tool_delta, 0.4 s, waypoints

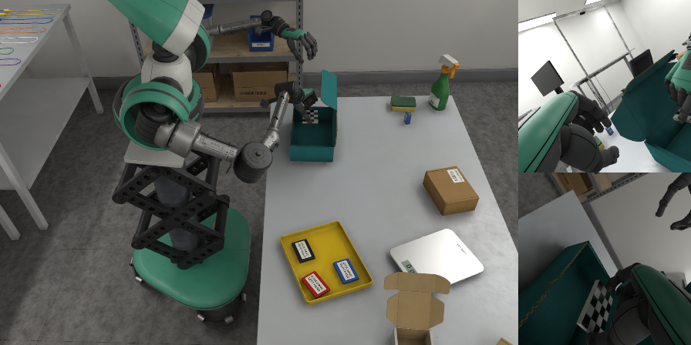R 125 1047 1374, 46 89 -5, 8 1 100, 43, tips 15 7 125, 15 87 125, 6 45 63, -10 42 56, -22 41 51. L 124 940 1590, 39 80 -46, -68 59 44, 28, tips 15 -25 125, 21 -68 125, 4 -68 126, -13 -69 121, -27 -71 109. Base. Camera 1917, -4 70 72, 100 6 0

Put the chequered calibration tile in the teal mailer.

R516544561500500501485t501518499i501481499m500500500r500500500l501499501 L501500500500500500499i500499500m500499500r500499500l500500500 B500500500
